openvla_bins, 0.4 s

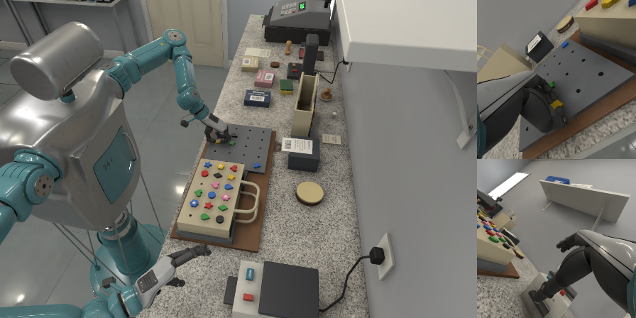R -113 261 728, 66 14 74, 52 -80 -30, 96, tips 15 -12 123, 21 106 124, 4 106 125. L -82 -66 1229, 0 70 71, -99 -9 9, 7, tips 18 -30 107, 18 -61 108, 7 -43 74. Base. Camera 859, 0 -70 -72

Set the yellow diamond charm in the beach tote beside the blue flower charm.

128 128 128 128 128 128 255 128 128 128 128 128 128 128 128 128 128 127 127 128 128 128 12 128 127 127 128 128 127 128 128 126 128 128 128
